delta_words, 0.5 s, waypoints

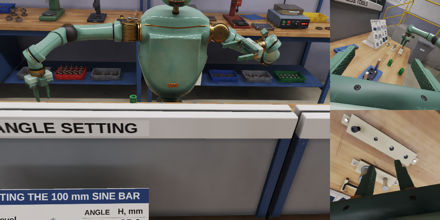R -547 698 1193, -1 100 1, 69 0 72, 37. L 320 456 1235, -92 7 -39, -40 -13 91, 110. Base. Camera 806, 2 53 85, 100 -4 0

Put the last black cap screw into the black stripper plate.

R left 88 down 23 away 9 ccw 17 tipleft 1 L near 1 tipaway 0 B500500500
